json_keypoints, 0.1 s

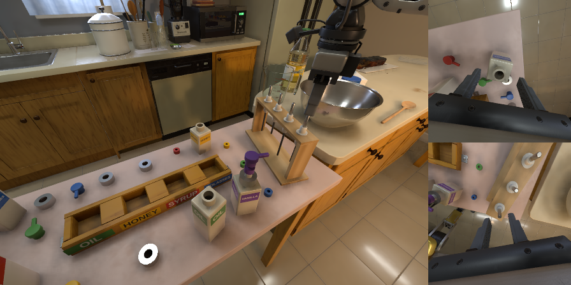R 433 -312 227, 0 0 -100, 71 -71 0, 34. L 430 423 136, 0 0 -100, 99 -11 0, 72. Base. Camera 123 -18 424, 75 -16 -64, -21 -98 0
{"right": {"points": [433.0, -312.0, 346.8, 413.5, -293.2, 226.9, 451.7, -331.3, 226.8]}, "left": {"points": [429.4, 423.2, 256.5, 475.1, 418.4, 136.5, 384.1, 428.4, 136.4]}, "base": [0.0, 0.0, 0.000]}

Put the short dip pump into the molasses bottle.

{"right": {"points": [433.2, -312.0, 346.7, 413.7, -293.2, 226.7, 452.0, -331.3, 226.6]}, "left": {"points": [429.3, 423.3, 225.3, 475.0, 418.4, 105.4, 383.9, 428.4, 105.3]}, "base": [-0.2, 0.0, 0.000]}
